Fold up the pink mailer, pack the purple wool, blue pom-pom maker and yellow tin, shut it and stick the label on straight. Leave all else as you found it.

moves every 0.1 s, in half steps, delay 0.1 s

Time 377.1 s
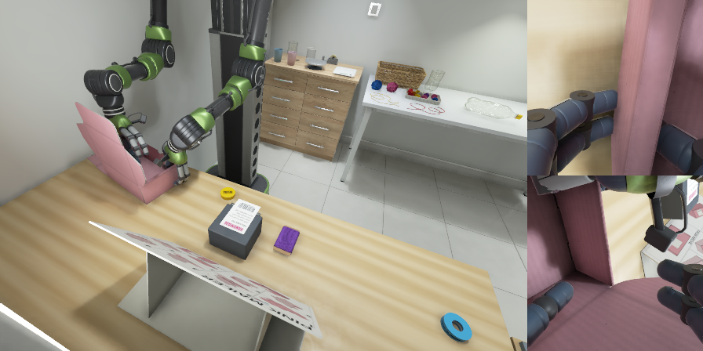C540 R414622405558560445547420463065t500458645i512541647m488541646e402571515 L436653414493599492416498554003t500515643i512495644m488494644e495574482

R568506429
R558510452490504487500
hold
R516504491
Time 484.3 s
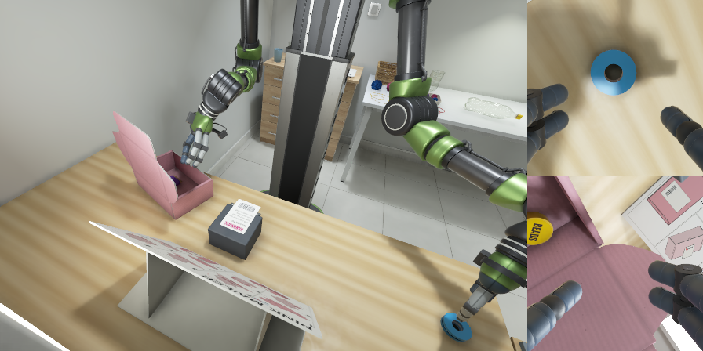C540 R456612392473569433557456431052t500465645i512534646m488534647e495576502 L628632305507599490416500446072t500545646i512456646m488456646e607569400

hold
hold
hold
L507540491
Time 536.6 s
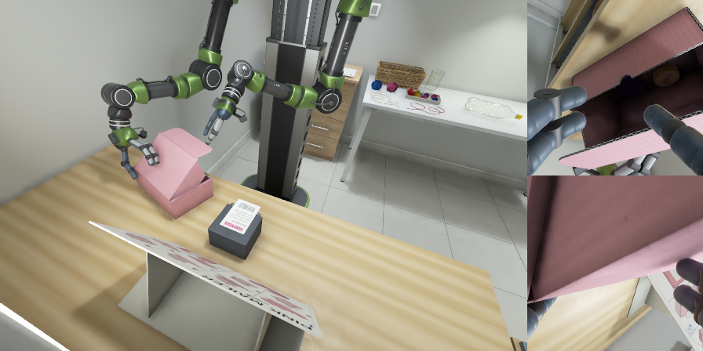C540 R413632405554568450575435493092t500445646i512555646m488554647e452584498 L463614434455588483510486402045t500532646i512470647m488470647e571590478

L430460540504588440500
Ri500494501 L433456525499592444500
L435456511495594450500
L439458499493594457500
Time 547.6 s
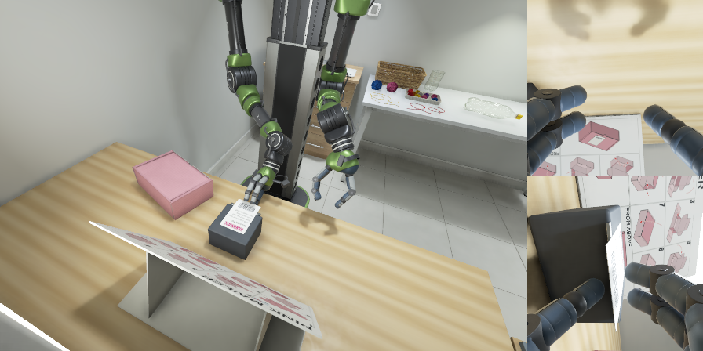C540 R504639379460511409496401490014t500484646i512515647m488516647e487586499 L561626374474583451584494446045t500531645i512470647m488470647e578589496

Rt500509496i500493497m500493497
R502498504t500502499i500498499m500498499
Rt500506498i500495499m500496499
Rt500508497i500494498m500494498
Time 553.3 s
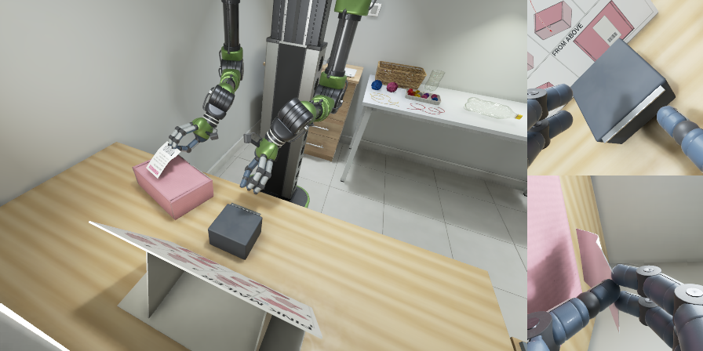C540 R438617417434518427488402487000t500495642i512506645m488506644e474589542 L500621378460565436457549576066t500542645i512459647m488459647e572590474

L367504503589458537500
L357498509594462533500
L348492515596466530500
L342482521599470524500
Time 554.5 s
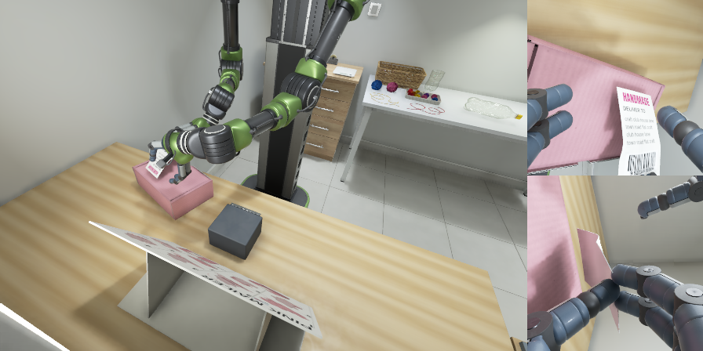C540 R438617417434518427488402487000t500495643i512506645m488506644e474588542 L440616387446581522425441530066t500542645i512459647m488459647e538571436

Rt500510496i500485492m500487493
hold
hold
R502500499
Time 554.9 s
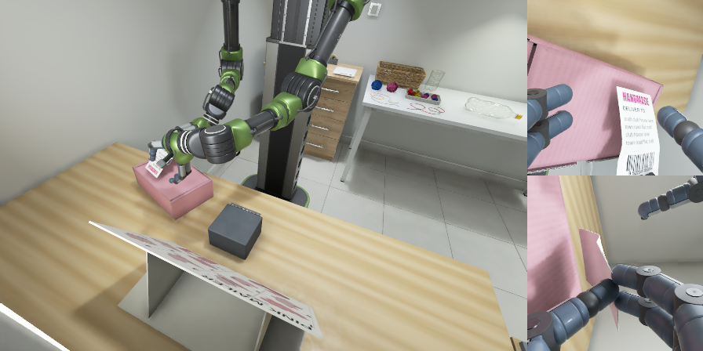C540 R438617417434518427488402487000t500494643i512506645m488506644e474588542 L440616387445581522425441530066t500542645i512459647m488459647e538571436

hold
hold
hold
hold
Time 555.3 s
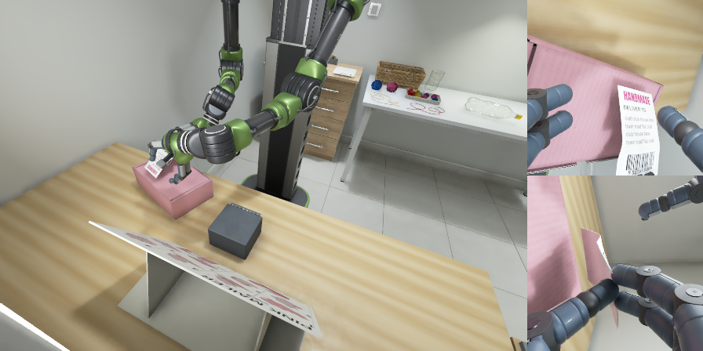C540 R438617417434518427488402487000t500494643i512506645m488506644e474589542 L440616387445581522425441530066t500542645i512459647m488459647e538571436

R504510505501498502500 Lt500491500i500508500m500508500
R506520508502496504500 Lt500488500i500512500m500512500
R506528508 Lt500488500i500512500m500512500
R505528507 L501498502t500496499i500503499m500503499
R503522503 Lt500487497i500510498m500510498
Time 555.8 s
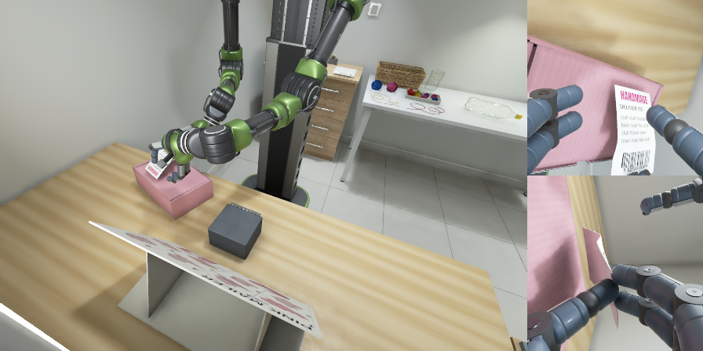C540 R439620418435517426490402486000t500494643i512506645m488506644e474588543 L440616387445581522425441530046t500532645i512469647m488469647e538571436

R503518501502500499500 Lt500497500i500503500m500503500
R504516505508500493500 Lt500489497i500510498m500510498
R507518508514500488500 Lt500502502i500499501m500499501
R507518508519500483500 Lt500504502
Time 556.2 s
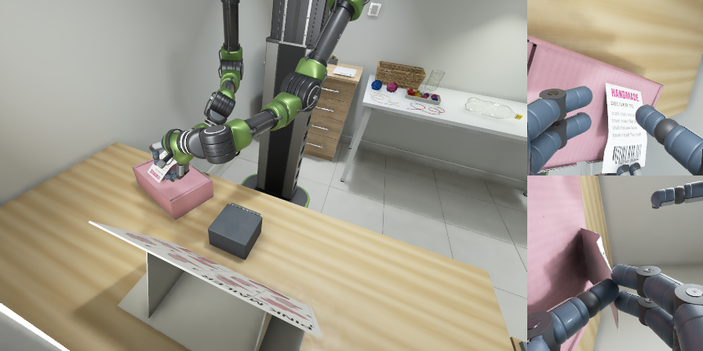C540 R439623418435518426489402485000t500494643i512506645m488506644e474588543 L440616387445581522425441530032t500524644i512475646m488475646e538571436

R507516508520500481500 Lt500506502
R504514505520500481500
R504512505520500481500 L499502507
R503512503520500481500 L478514535500502500500
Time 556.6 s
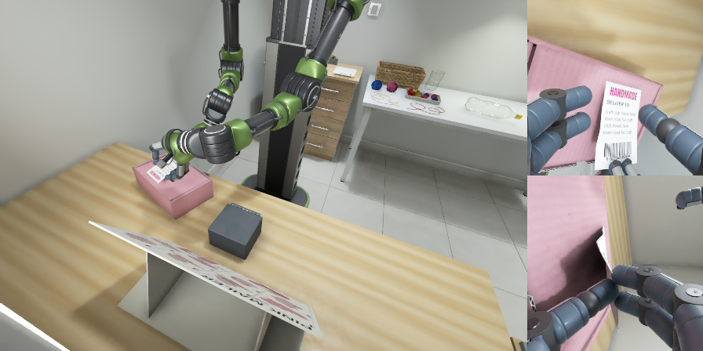C540 R440626419438532429480405475000t500494643i512506645m488506644e474589541 L440616387445581522425441530037t500527646i512474647m488474647e538571436

R503510501522500480500 L453528565
R501510502522500480500 L429538585
R500510500522500480500 L422542588500502500500
R500508500522500480500 L424542579
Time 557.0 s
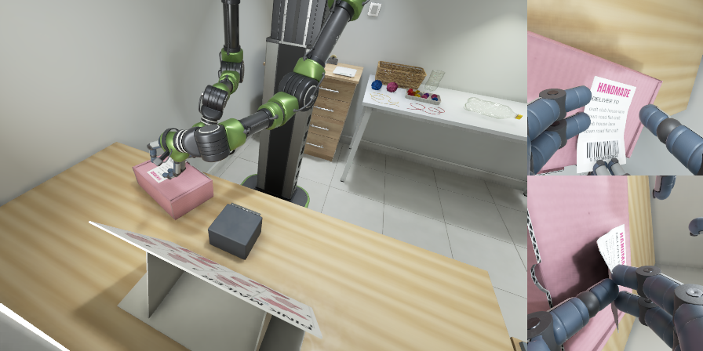C540 R440629419442546433470411464000t500494643i512506645m488506644e475589537 L434620394446581523425441531037t500528645i512473647m488473647e536572439

R500508500522500480500 L437544563
R499504498522500480500 L458544541
R500504500520500481500 L479540522
L494536511
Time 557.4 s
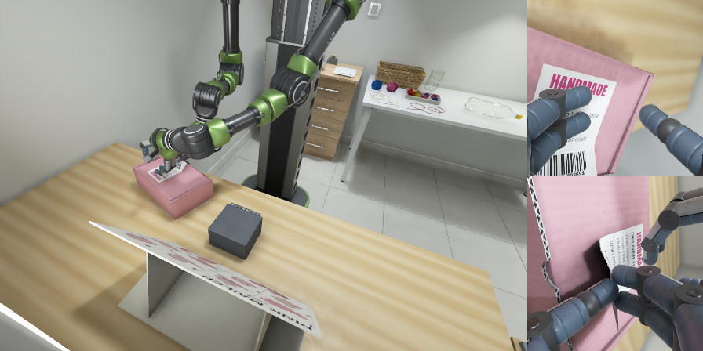C540 R440631419448560440461420454000t500494643i512506645m488506644e475590530 L423627405446581523425441531037t500528645i512473647m488473647e530570441

R500500500508500493500 L502532504
L503524501
Rt500508496i500488494m500490495 L503520503
Rt500503499i500496498m500497499 L502518504
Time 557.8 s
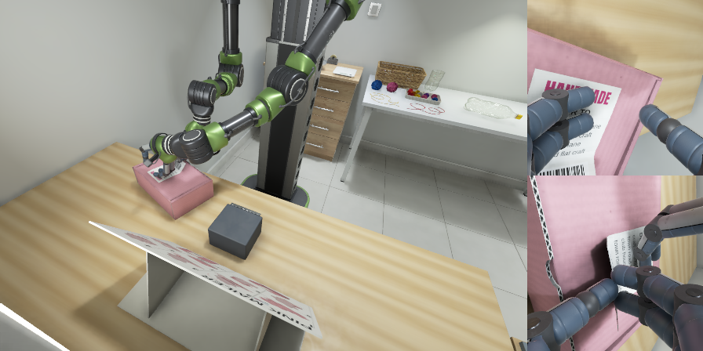C540 R440631419451567443457425449000t500494643i512506645m488506644e474590527 L422631406446581523426441531034t500528645i512477645m488477646e528568440

Rt500499500i500501500m500501500 Li500494502m500494502
Rt500498500i500502500m500502500 Li500492503m500492503
Rt500497500i500503500m500503500 Li500490503m500490503
R500500500t500496500i500504500m500504500 Li500489503m500489503
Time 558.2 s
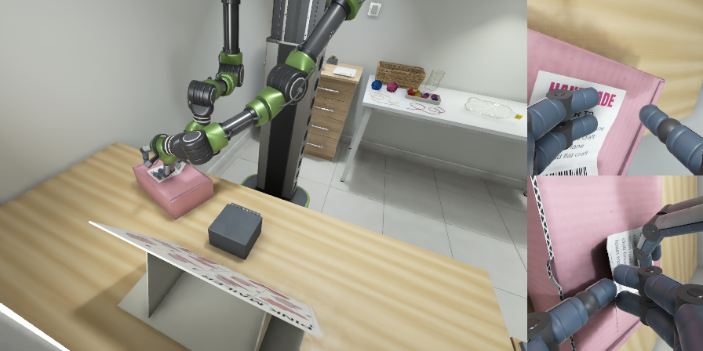C540 R440631419451567444457426449000t500492644i512507645m488507645e474590526 L422632406446581522425441531031t500528645i512480645m488480645e527567440

Rt500493501i500506501m500506501 L502514506i500488503m500488503
Rt500492501i500506501m500506501 Li500487503m500487503
Rt500492502m500505502 Li500486504m500486504
R500500500t500493502i500503501 Li500485504m500485504
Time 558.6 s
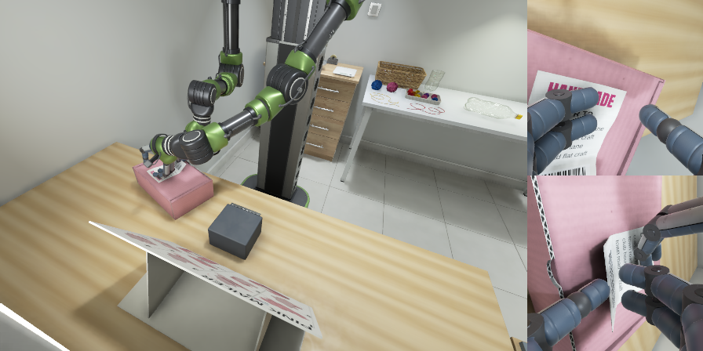C540 R440631419451567443457425449009t500486644i512513646m488512645e474590526 L422632406446581522425441532032t500528645i512479645m488479645e527567440

R500500500502500499500 Li500484504m500484504
R499500498511500491500 Li500484503m500484503
R499500498519500483500i500501500 Li500483503m500483503
R502500504522500480500t500501500 Li500482503m500482503
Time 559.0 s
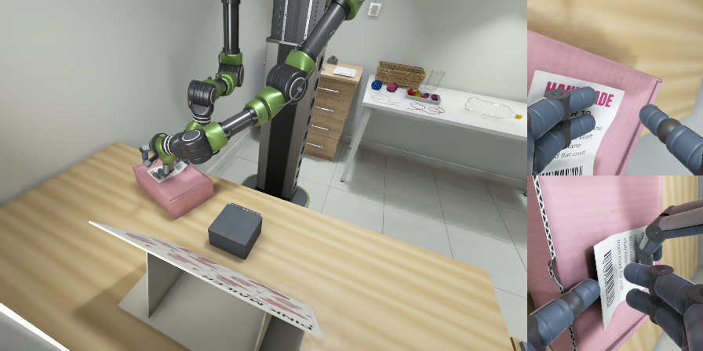C540 R440631419452568444456426448019t500479646i512515647m488515647e474590526 L422631406446581522425441532033t500528645i512477646m488477646e527567439

R508500510518500482500 Lm500482503
R513498516t500502500 Li500481503m500481503
R520496522505500496500
R523494525499500503500t500501500 Li500480503m500480503
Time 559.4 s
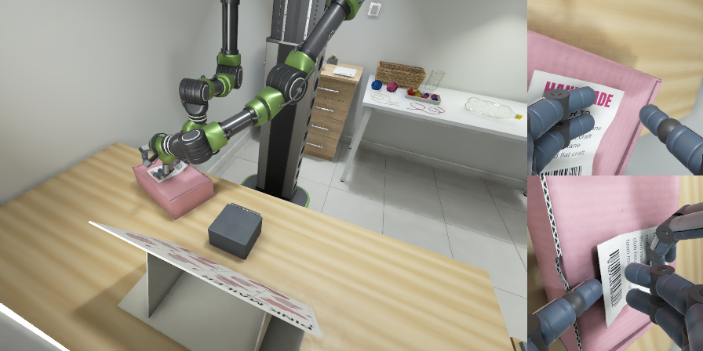C540 R441631420459578452449437441017t500481646i512516647m488515647e473590520 L421631406446581522425441531034t500528645i512477646m488477646e527567440

R521496524494500507500t500502499 Li500480503m500480503
R518494527492500507500 Li500480503m500480503
R511490532490500508500 L506518504i500479503m500479503
R502482542490500508500 L506508504
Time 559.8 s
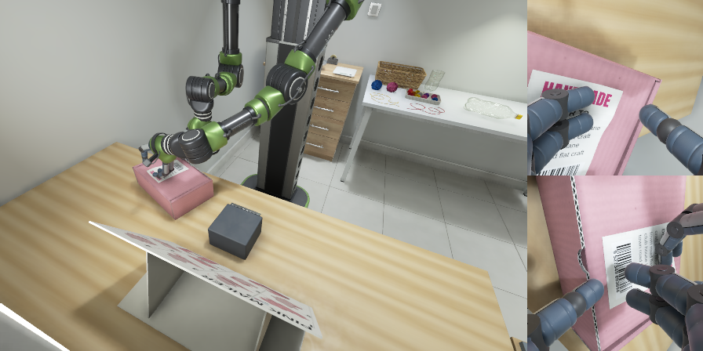C540 R444631424457576451451435443016t500483645i512516647m488515647e474590525 L421631406446581522426441532035t500528645i512476646m488476646e527567440

R493478551490500508500 L508496503i500479503m500479503
R491480541 L508484503m500479502
L510476503i500481502
L510480503i500486501m500486501
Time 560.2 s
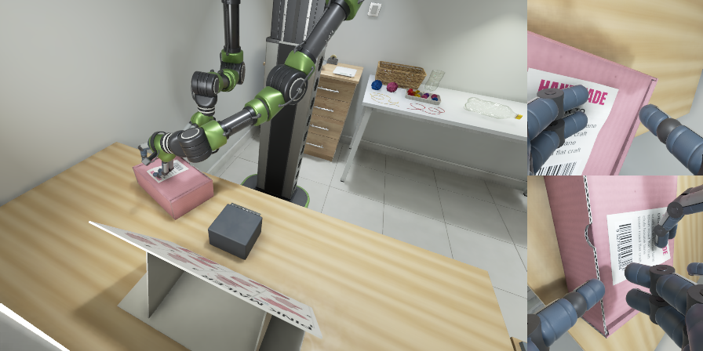C540 R444628431455571447453430446015t500483645i512516647m488515647e476590535 L421630406446581523426441532042t500528645i512469648m488469648e528568440

L507488501i500492500m500492500
Li500499499m500505499
Li500510498m500514498
Li500515498m500515498
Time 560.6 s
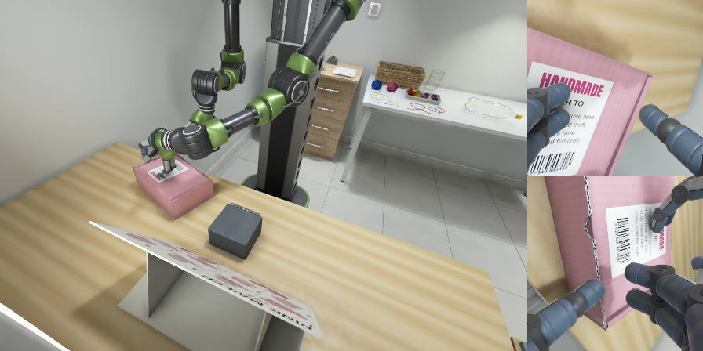C540 R444627432454571446454430446015t500483645i512516647m488515647e476589536 L422627406446581523425441531053t500528645i512457649m488457649e529570441

Li500513499m500511499
Li500508499
hold
L503498501
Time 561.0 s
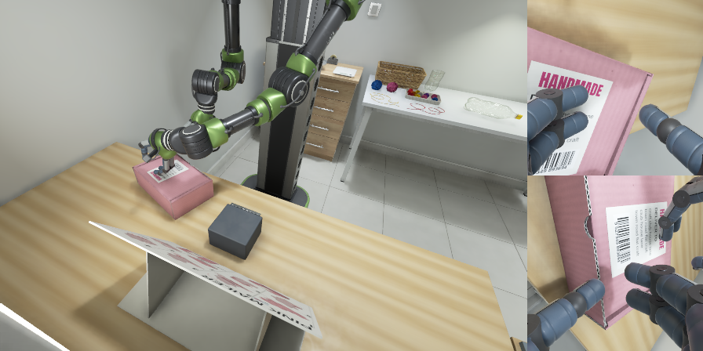C540 R444627432454571446454430446015t500483645i512516647m488515647e476589536 L422627406446581523425441531039t500528645i512472647m488472647e529570441

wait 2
R486466512493506503500t500491500i500508500m500509500 L524500527500498500500
R469434524484512504500t500483500i500517500m500517500 L543504547500496500500
R456406535478516505500t500476500i500524500m500524500 L545514551
R455396542476518505500t500474500i500527500m500527500 L529520534
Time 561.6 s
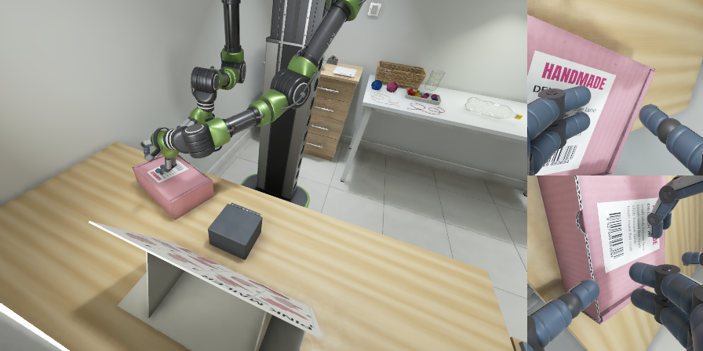C540 R442623433452569446453428449030t500476645i512522647m488522647e476589538 L424628409446581523425441531038t500528645i512473647m488473647e533573445

R454394547477518507500t500473500i500528500m500528500 L512526514
R456400546479518506500t500473500i500527500m500527500 L503526503
R468426533485514506500t500474500i500524500m500524500 L500518500
R484458519491508504500i500515500 L501508502
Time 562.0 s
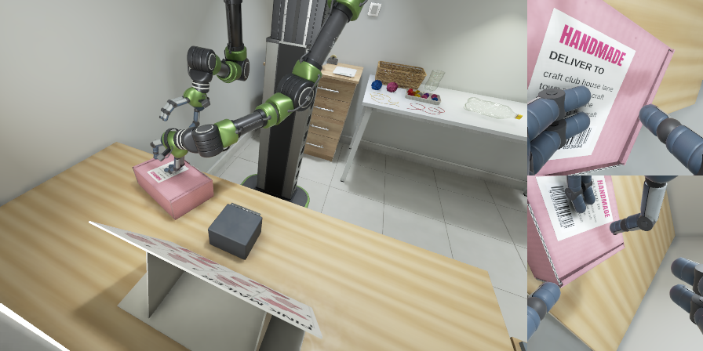C540 R434607440445561442451421463096t500443646i512556648m488556648e479588543 L428631413445581522425441530037t500528645i512474646m488474647e537577448

Rt500491499i500510499m500510499 L502492504
Rm500505499 L505476507i500497501
L524472527
R501498502 L541476546
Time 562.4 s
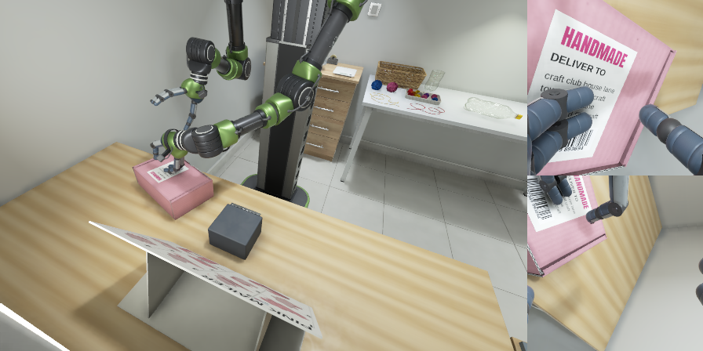C540 R432602442442558442451419468126t500425645i512573647m488573647e481588545 L428631413446581522425441530036t500528645i512474646m488474647e537577448

L541498546
L528514532
L512524513
L503524503
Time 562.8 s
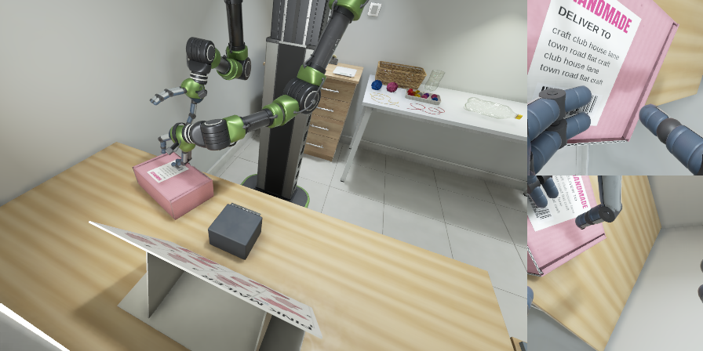C540 R432601442442557442451419468126t500425645i512573647m488574647e481588545 L433629419445581522425441530037t500528645i512473647m488474647e544582454

L500518500
L502506499
L503490501m500499500
L501474502
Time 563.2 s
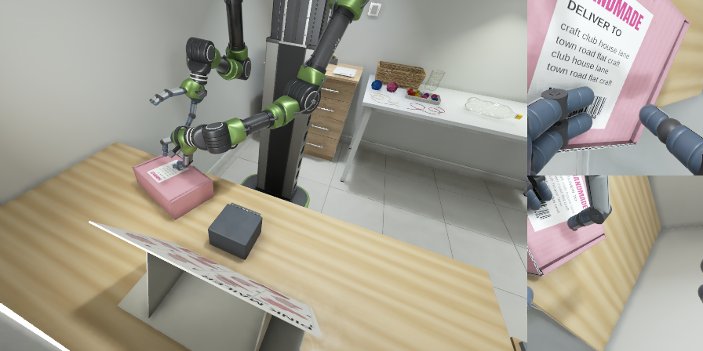C540 R432602442442557442451419468126t500425645i512573647m488574647e481588545 L433632419445581522425441530035t500528645i512476646m488475646e544581454

L501472502i500497501m500498500
hold
hold
Li500501500
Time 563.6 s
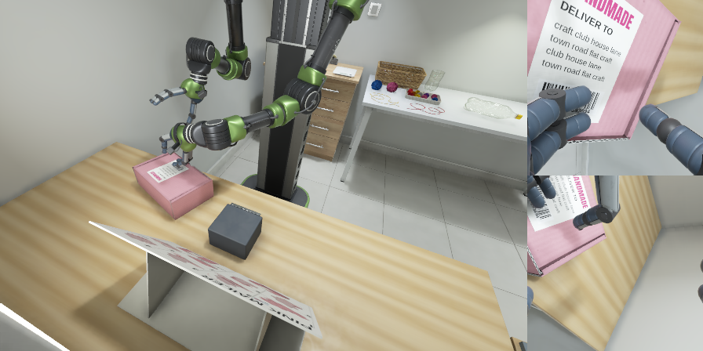C540 R432602442442557442451419468126t500425645i512573647m488574647e481588545 L433629419445581522425441530037t500528645i512473647m488474646e544582455

hold
hold
L503472501
L506444493t500504500i500495500m500496500
L523428452t500513500i500487500m500488500
